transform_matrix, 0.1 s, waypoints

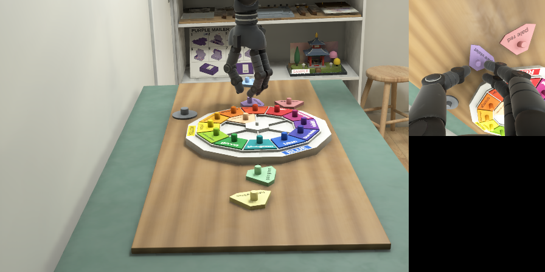R 765 -286 67, 1 0 -100, -95 31 -1, 26, tips 0 -25 177, 15 24 178, -15 23 178. Base. Camera 264 1133 510, 38 -85 -36, -92 -39 -4
matrix: -0.310 -0.951 0.010 0.765 -0.951 0.310 0.002 -0.286 -0.005 -0.009 -1.000 0.067; gripper: 0.026; thumb: 0.000 -0.025 0.177; index: 0.015 0.024 0.178; middle: -0.015 0.023 0.178
base: 0.000 0.000 0.000

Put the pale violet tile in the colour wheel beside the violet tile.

matrix: -0.323 -0.947 0.007 0.765 -0.947 0.323 -0.002 -0.286 -0.001 -0.008 -1.000 0.064; gripper: 0.021; thumb: 0.000 -0.021 0.177; index: 0.015 0.019 0.178; middle: -0.015 0.019 0.178
base: 0.000 0.001 0.000
